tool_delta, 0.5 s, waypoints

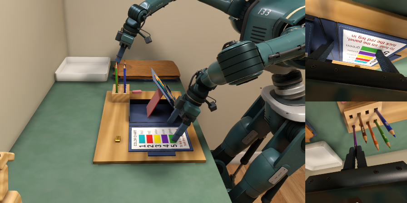R -136 373 1232, -39 92 -2, 6 0 -100, 7. L 86 515 897, -48 88 -3, 6 0 -100, 109. Base. Camera 545, 1 42 91, 100 -3 0

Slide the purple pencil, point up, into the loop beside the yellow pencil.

R522513426500518500493 L503502505500502500501 B500500500
